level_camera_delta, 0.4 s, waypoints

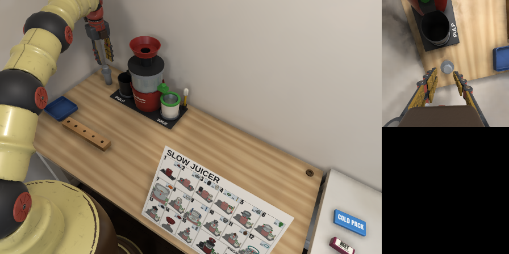R -356 753 1006, 0 100 -1, -67 0 -74, 46. Base. Camera 904, 7 78 63, 100 -9 0

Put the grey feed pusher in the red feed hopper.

R502542490500500500500 B500500500
